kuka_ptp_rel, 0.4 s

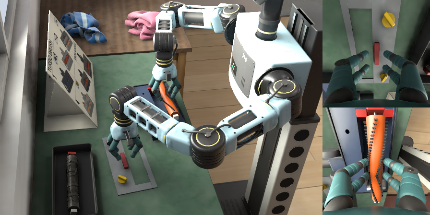R joints 68 49 -70 130 -96 100 72, 341 -131 889, -6 3 -100, -99 -11 5, 30, tips 19 -23 130, 19 23 131, -19 23 131, -19 -23 130. L joints 78 28 -81 84 -101 91 60, 521 109 852, 0 0 -100, 99 10 0, 30, tips 19 23 131, 19 -23 131, -19 -23 131, -19 23 131. Torso joints 633. Base. Camera 629 1159 1905, -16 -76 -63, -98 18 4

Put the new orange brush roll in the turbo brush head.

R: PTP_REL {A1 -2.09, A2 0.53, A3 -1.42, A4 -0.60, A5 -2.53, A6 -2.34, A7 -1.32}
R: GRIP(14.8)
L: GRIP(29.7)
